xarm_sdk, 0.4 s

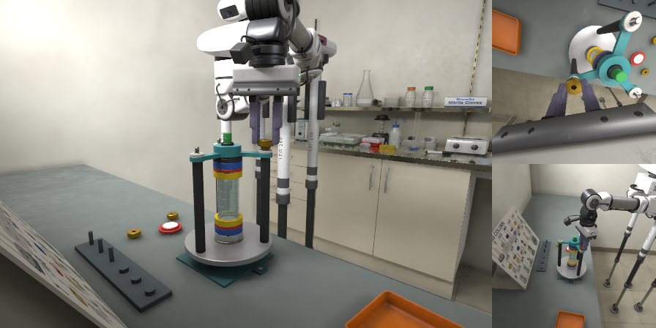R 653 442 244, 0 0 -100, 35 -93 0, 26. Base. Camera 1077 737 302, -76 -61 -20, -63 78 0
arm.set_servo_cartesian([652.9, 441.6, 244.1, 179.9, -0.2, 20.8])
arm.set_gripper_position(202)
base.move(0.0, 0.0, 0.0)

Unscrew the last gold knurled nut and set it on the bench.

arm.set_servo_cartesian([654.3, 441.5, 244.2, 179.4, 0.0, 77.3])
arm.set_gripper_position(144)
